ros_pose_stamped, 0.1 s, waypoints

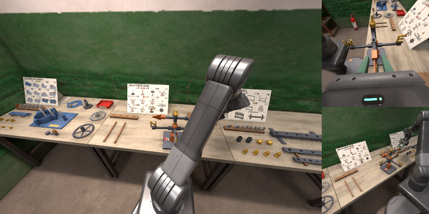R 452 -184 266, -5 83 -55, 100 6 0, 36. Base. Head 7 38. Camera -83 9 736, 79 10 -61, 12 -99 0
pose: {position: {x: 0.4518, y: -0.1842, z: 0.2662}, orientation: {x: -0.602, y: -0.643, z: -0.325, w: 0.345}}
gripper: {position: 0.0357}
base: {forward: 0.0000, left: 0.0000, turn_left: 0.000}
head: {pan: 0.124, tilt: 0.655}

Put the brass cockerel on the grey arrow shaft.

pose: {position: {x: 0.4865, y: -0.2201, z: 0.3062}, orientation: {x: -0.617, y: -0.657, z: -0.300, w: 0.314}}
base: {forward: 0.0000, left: -0.0001, turn_left: 0.000}
head: {pan: 0.122, tilt: 0.656}
